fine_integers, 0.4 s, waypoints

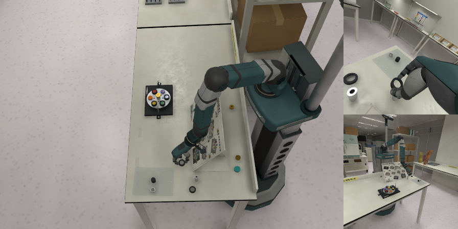R 548 108 984, 4 23 -97, 99 -13 1, 19, tips 15 20 124, 15 65 125, 7 44 64. Base. Camera 718 758 2565, -12 -51 -85, -95 31 -6
54804,10757,98371,-22409,-19659,-2667,1939,1496,2006,12440,1529,6496,12547,668,4394,6450,0,0,0

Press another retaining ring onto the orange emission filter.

55550,1196,101118,-24303,-17517,-2798,469,1589,2892,12340,1625,5664,12331,669,4471,6310,0,0,5
